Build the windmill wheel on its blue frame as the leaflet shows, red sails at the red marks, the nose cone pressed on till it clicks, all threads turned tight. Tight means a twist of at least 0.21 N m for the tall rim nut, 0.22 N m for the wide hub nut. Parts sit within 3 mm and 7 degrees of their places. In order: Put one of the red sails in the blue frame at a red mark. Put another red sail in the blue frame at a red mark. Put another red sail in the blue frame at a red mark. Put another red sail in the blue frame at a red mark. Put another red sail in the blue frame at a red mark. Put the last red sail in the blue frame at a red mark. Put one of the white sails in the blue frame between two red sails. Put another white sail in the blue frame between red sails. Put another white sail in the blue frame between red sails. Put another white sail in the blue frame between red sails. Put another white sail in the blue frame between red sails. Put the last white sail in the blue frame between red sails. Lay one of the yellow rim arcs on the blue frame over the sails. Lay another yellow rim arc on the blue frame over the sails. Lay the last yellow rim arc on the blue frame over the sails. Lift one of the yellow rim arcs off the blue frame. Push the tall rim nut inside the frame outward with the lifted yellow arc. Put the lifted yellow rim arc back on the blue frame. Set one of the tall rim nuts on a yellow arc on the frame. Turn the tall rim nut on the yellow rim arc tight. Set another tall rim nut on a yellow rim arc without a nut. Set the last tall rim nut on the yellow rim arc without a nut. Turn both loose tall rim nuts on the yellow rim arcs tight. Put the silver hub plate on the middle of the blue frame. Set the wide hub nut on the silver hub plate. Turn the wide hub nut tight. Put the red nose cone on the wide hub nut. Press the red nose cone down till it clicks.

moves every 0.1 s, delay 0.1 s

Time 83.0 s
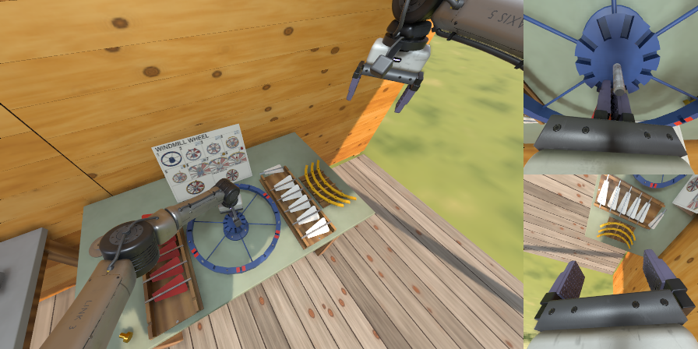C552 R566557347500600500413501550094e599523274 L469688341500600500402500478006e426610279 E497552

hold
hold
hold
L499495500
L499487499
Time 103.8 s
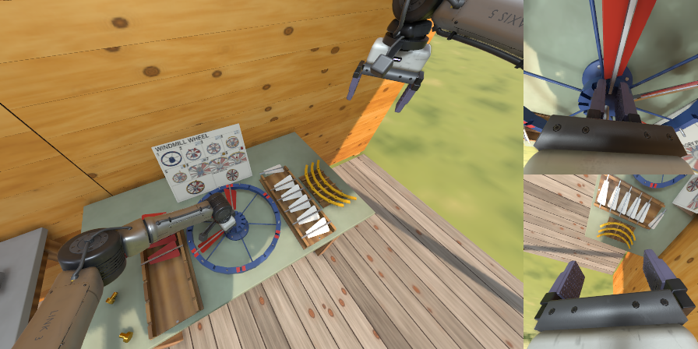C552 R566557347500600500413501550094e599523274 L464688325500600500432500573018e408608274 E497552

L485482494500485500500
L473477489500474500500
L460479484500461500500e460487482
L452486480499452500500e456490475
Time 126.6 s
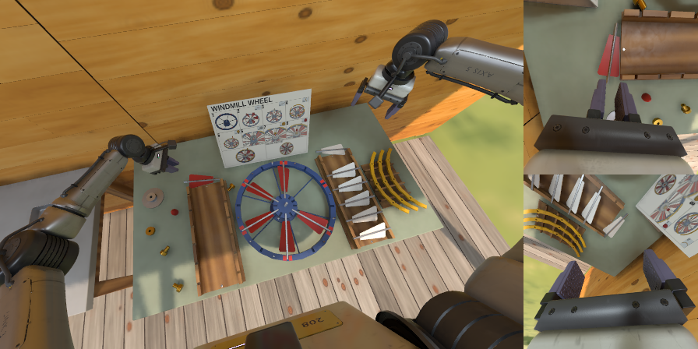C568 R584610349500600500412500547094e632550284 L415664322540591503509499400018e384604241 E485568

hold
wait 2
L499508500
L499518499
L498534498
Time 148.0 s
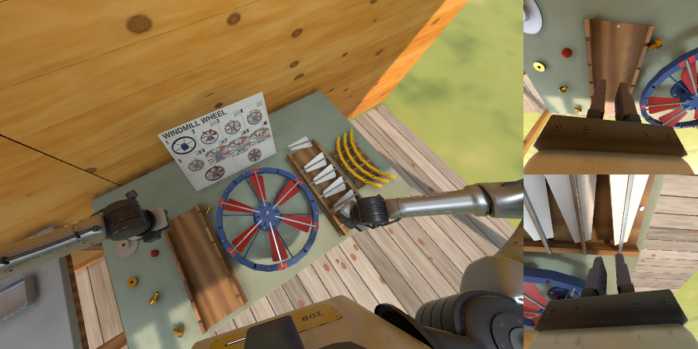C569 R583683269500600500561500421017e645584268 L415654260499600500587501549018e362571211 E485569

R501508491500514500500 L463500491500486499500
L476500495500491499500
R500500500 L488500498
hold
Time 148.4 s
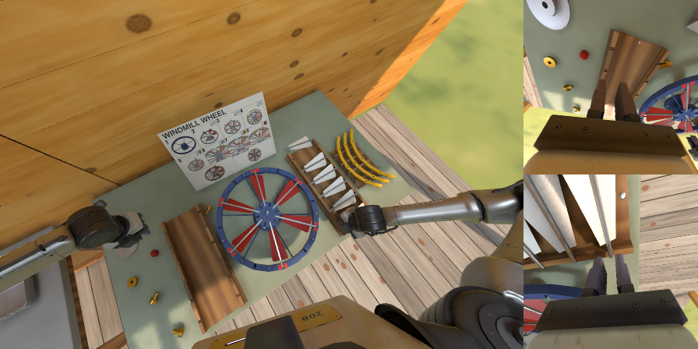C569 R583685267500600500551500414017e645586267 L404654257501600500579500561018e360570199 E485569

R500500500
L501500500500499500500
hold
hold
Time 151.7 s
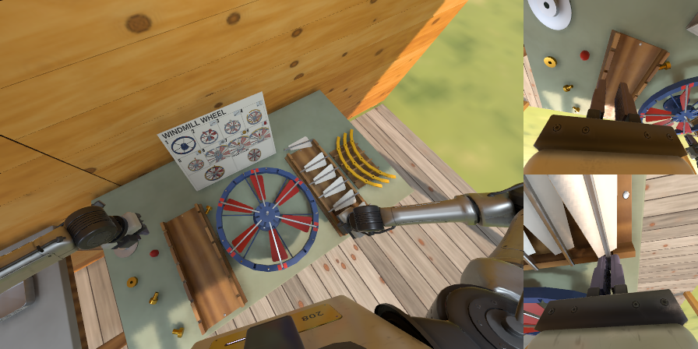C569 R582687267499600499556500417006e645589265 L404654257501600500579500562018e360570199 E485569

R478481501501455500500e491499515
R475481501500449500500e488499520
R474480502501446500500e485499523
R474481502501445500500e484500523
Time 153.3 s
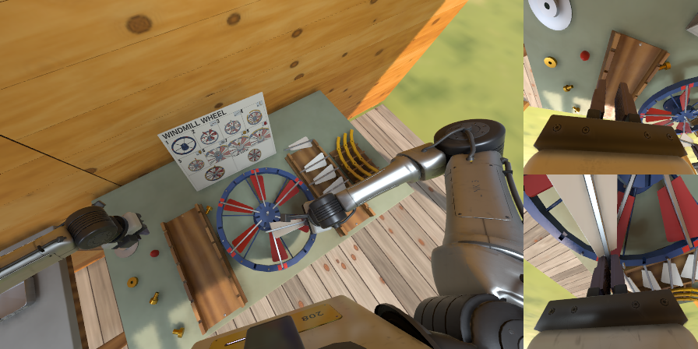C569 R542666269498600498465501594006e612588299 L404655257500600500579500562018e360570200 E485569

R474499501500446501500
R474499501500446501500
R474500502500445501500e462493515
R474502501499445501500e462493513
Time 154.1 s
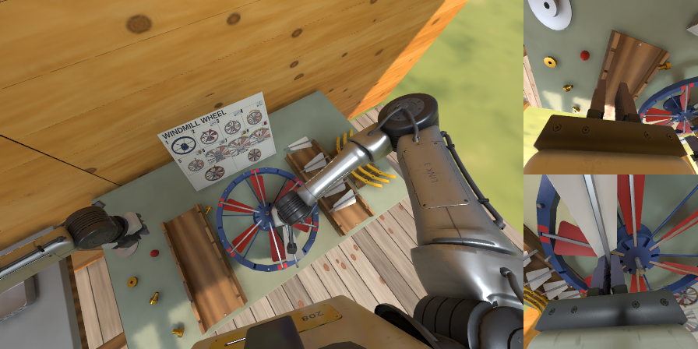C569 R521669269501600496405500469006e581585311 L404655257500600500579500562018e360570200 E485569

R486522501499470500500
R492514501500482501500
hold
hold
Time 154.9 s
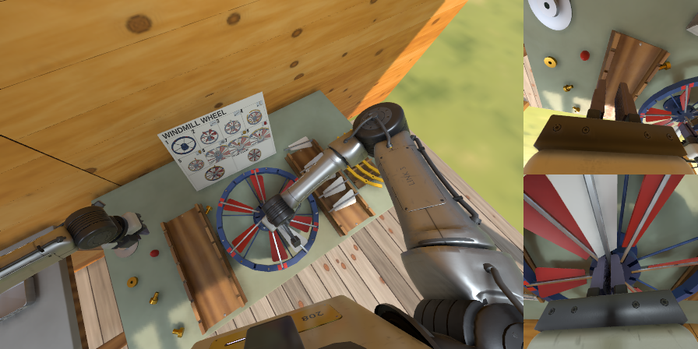C569 R515678270503600496430499428006e572590311 L404654257501600500579500562018e360570199 E485569

R500502499
R501507499500499499500
R501510498
R500509499e502512496
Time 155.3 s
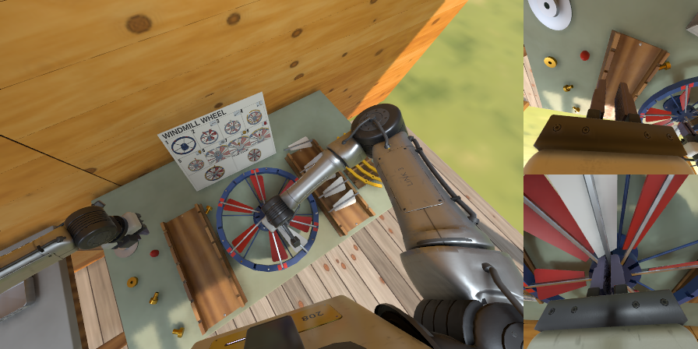C569 R515680269504600496431500428006e571592310 L404654257500600500579500562018e360570199 E485569

R499506500e506512496
R499504501e506511496
R498503502501500501500e505508497
R499502502502500502500
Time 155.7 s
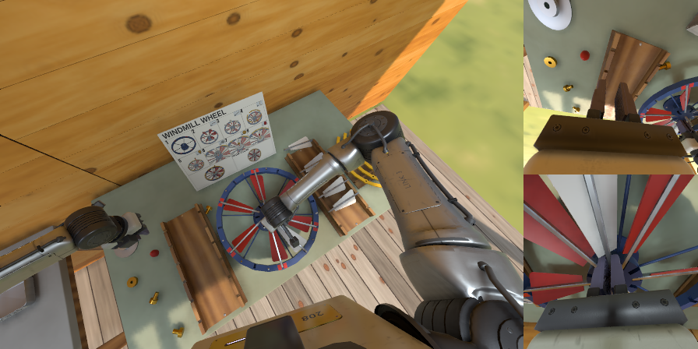C569 R514682270504600497431500428006e573596309 L404654257500600500579500562018e360570199 E485569

R500501500502500502500
R501500500502500502500
R500500500502500502500
R500500500
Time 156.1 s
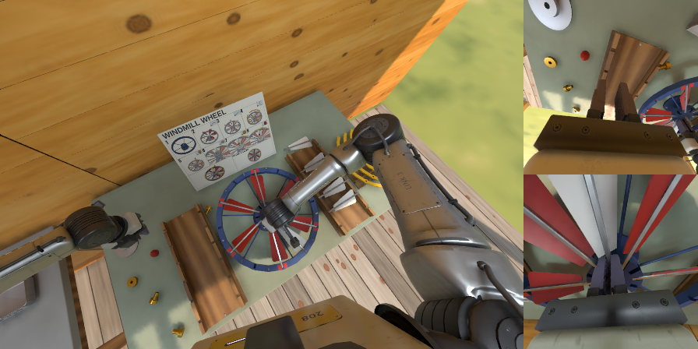C569 R514683270500600500431500428006e575597308 L404654257501600500579500562018e360570199 E485569

hold
hold
R500500500500500500512
hold
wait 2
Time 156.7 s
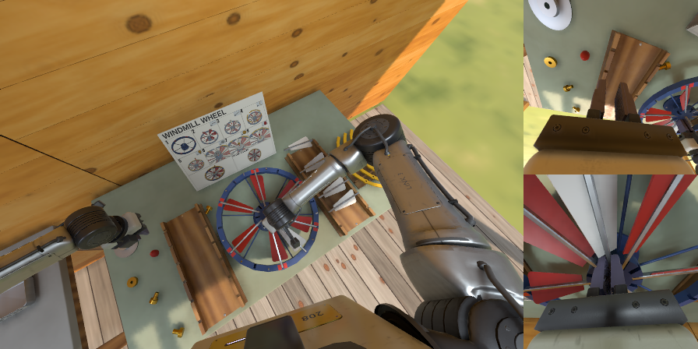C569 R514683270500600501431500428009e575597308 L404654257501600500579500562018e360570199 E485569

hold
hold
hold
R501496500500501500500
R504491501500504500500
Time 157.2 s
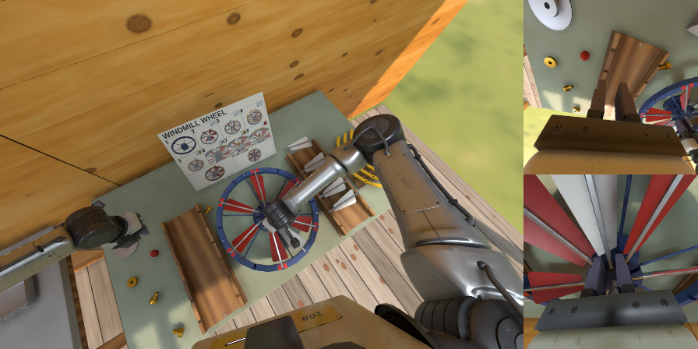C569 R514683270500600500431500428018e575597308 L404654257500600500579500562018e360570199 E485569

R513482503500511500500
R524477505500521500500
R538478508500533500500
R549485509500542500500
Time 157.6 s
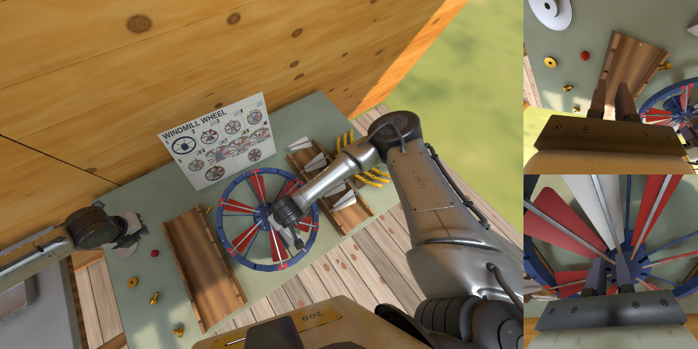C569 R521675271500600501417500444018e582594308 L404654257501600500579500562018e360570199 E485569

R556493510500549500500
R558498511500551500500e574493467
R559501512499552500500
R557503512499551500500
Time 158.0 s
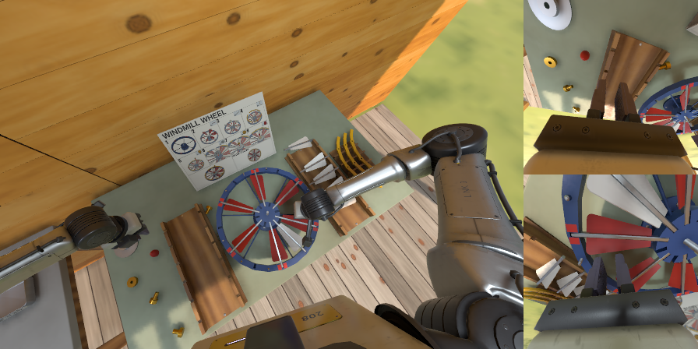C569 R543672276500600500400500509018e611592298 L404654257501600500579499562018e359570199 E485569

R554509510500547499500
R548516509500542499500
R541523508500536500500
R534527507501530500500
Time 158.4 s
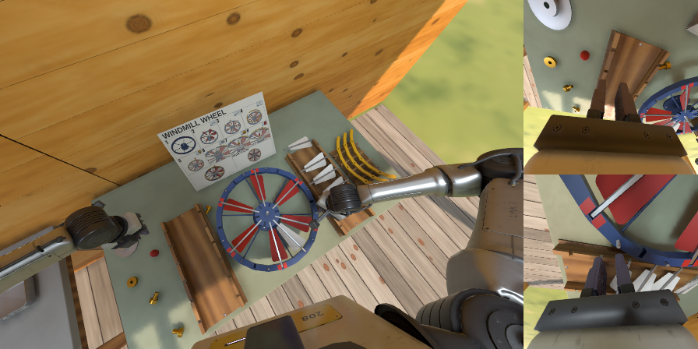C569 R565677280500600499426501568018e633589282 L404654257501600500579500562018e360570199 E485569

R524522505501522500500
R515515503500514500500e504500495
R507507502500507500500
hold
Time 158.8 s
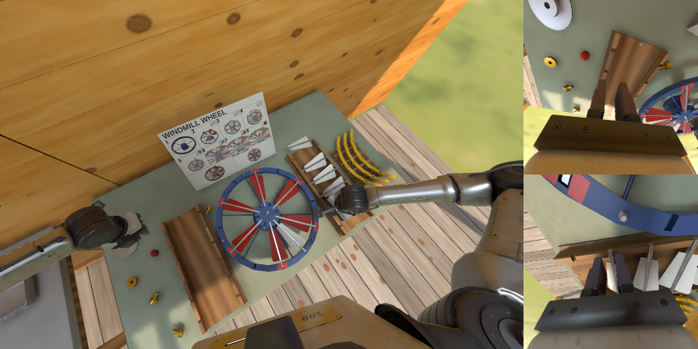C569 R574685282500600500449501586018e638589275 L404654257501600500579500562018e360570199 E485569

hold
hold
hold
R500505500
R500511500
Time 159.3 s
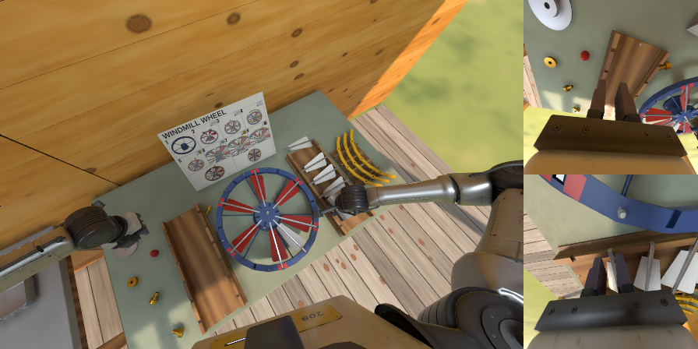C569 R574685282500600500449500586018e638589275 L404654257500600500579500562018e360570199 E485569

R500515500
R500516500
R500513500
R500508500
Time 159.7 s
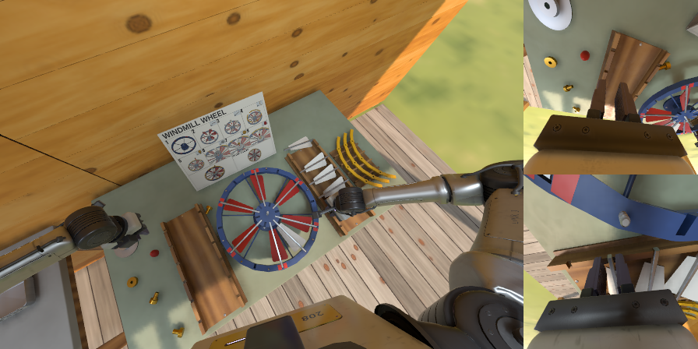C569 R574691282500600500449501586018e636593277 L404654257500600500579500562018e360570199 E485569

R500503500
hold
hold
R501501500500499500482
hold
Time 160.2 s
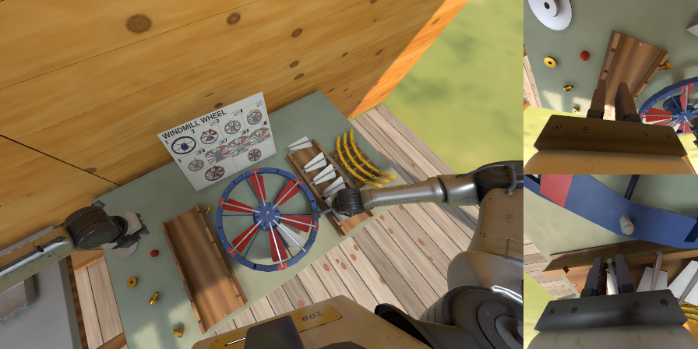C569 R574692282500600500449500586018e636593277 L404654257501600500579500562018e360570199 E485569

R501501500500500500500
hold
hold
hold
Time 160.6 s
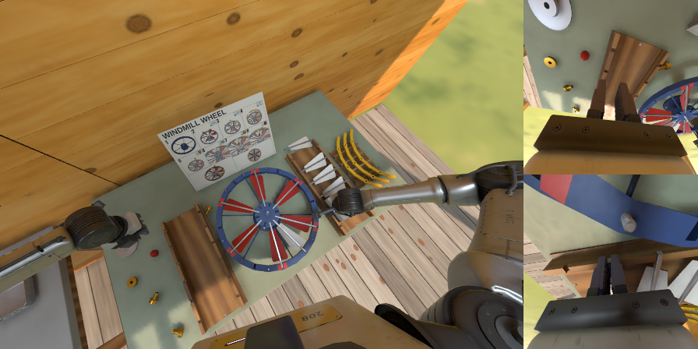C569 R574692282500600500448500586006e636593276 L404654257501600500579500562018e360570199 E485569

R499498500
R499491500
R499486500
R498486500
R489484500500501500500
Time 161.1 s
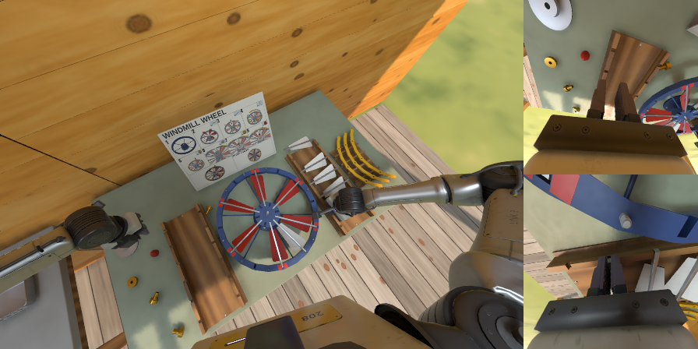C569 R574689282500600500448500586006e637592276 L404654257500600500579500562018e360570199 E485569

R476477499500503499500
R463471499501505499500e483502519
R452468499501506499500e473506527
R444471499501507499500e461511534
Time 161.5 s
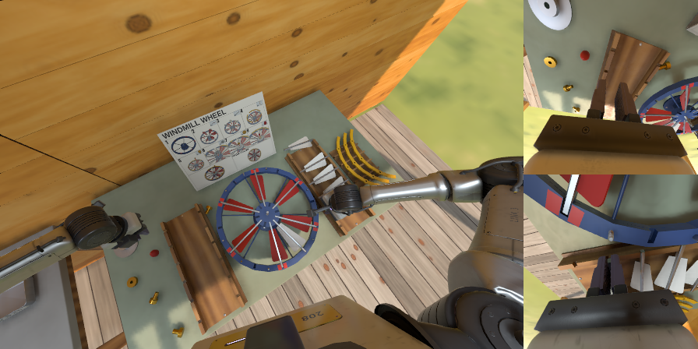C569 R563679281501600501453500588006e631592282 L404654257500600500579500562018e359570199 E485569

R440478498500508498500
R438488497500508498500
R438498497501508499500
R443508497501507499500
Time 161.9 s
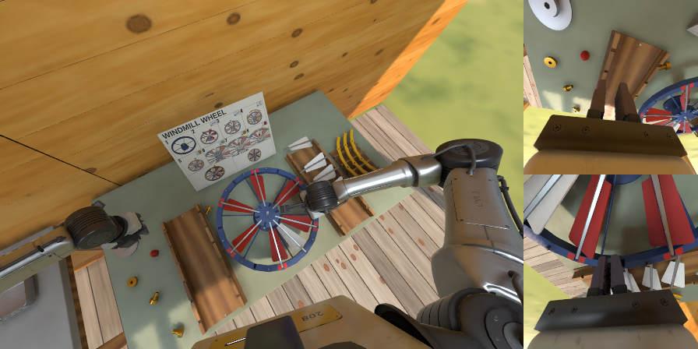C569 R538671280503600501463500593006e610600296 L404654257500600500579500562018e360570199 E485569

R449515498500507499500
R461517499500505499500e457518509
R473514499501503499500
R486508500501502500500
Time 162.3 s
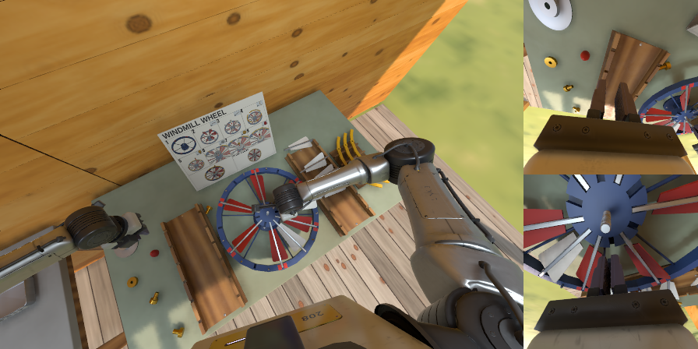C569 R521676280505600501471501596006e595608299 L404654257500600500579500562018e360570199 E485569

R495503500
hold
hold
hold
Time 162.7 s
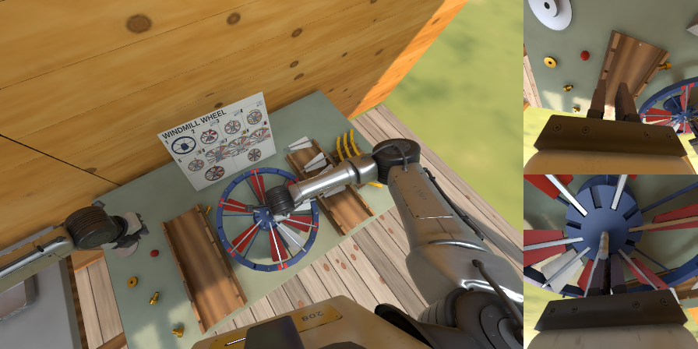C569 R517678280505600502472500596006e590609300 L404654257500600500579500562018e360570199 E485569

R500504500
R500508500
R500509499
R500507499
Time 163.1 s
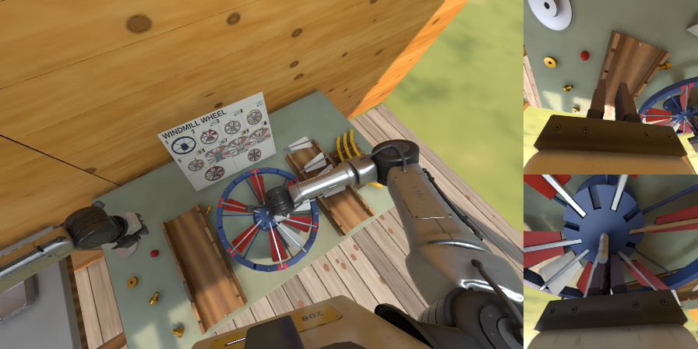C569 R517680279505600501472500596006e590610299 L404654257501600500579500562018e360570199 E485569

R499505500
R499504500
R498502500499500501500
R499501500499500502500
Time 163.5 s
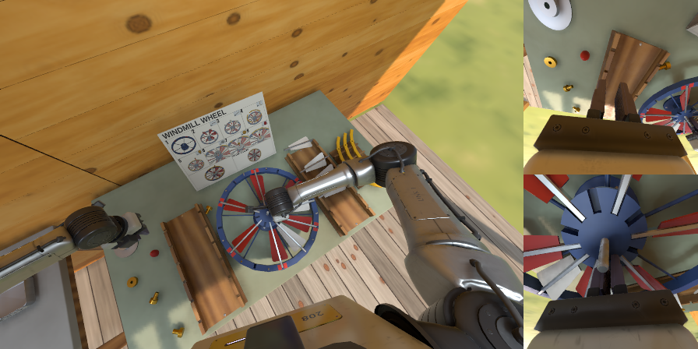C569 R517683279505600501472500596006e590612299 L404654257500600500579500562018e360570199 E485569

R500500500499500503500
R500500499499500504500
hold
hold
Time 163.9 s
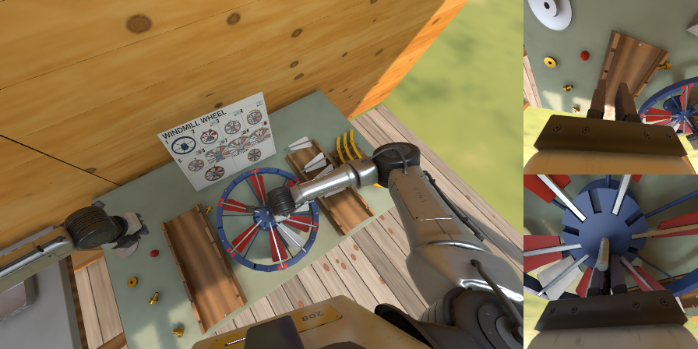C569 R517683279500600500472500596006e592612298 L404654257501600500579500562018e359570199 E485569

R499500500
hold
R499500500500500500512
hold
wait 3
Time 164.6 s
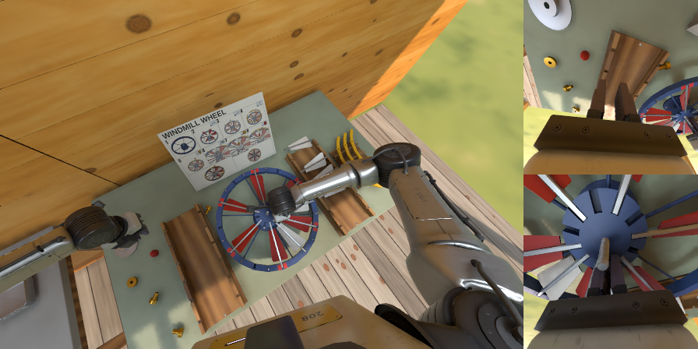C569 R517683279500600500472500596011e592612298 L404654257501600500579500562018e359570199 E485569

hold
hold
R501496500500501500500
R502491501500503500500
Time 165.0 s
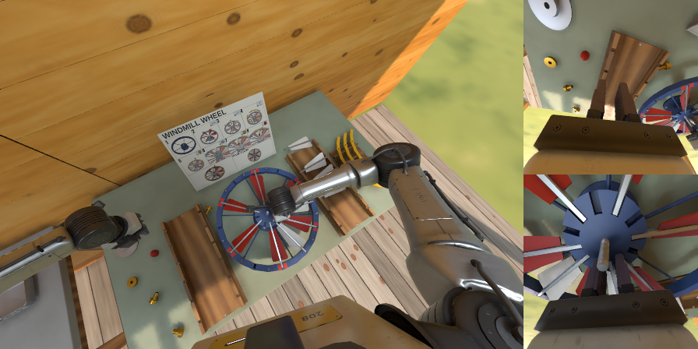C569 R516683279500600500472500596018e592612298 L404654257501600500579500562018e360570199 E485569

R507486503500511500500
R513484505500521500500
R521488507500535500500
R527494509500545500500
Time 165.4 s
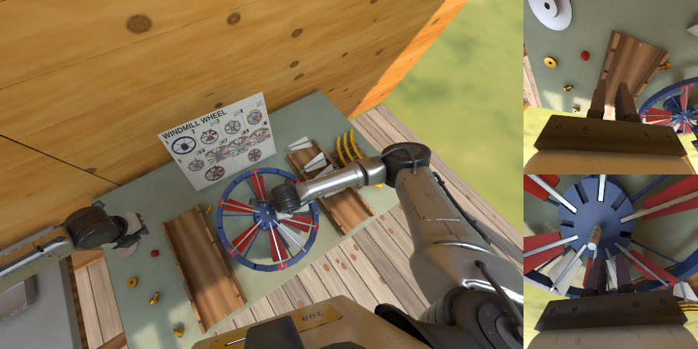C569 R520677281500600500493500600018e596610298 L404654257501600500579500562018e360570199 E485569

R531498510500552499500e534501482
R532499511500554499500e533499481
R531500512500554500500e532499480
R532501511500554500500e532498479
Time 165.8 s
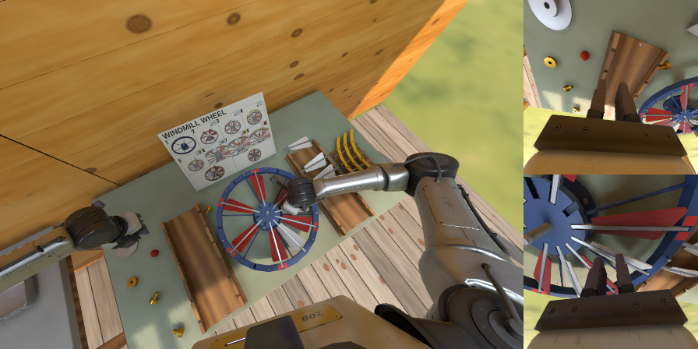C569 R534676286500600500569500573018e613610288 L404654257501600500579500562018e360570199 E485569

R532501511500555500500e530497479
R532500511500555499500e528495479
R531500512501555499500e526495479
R531500511501554500500e524493480
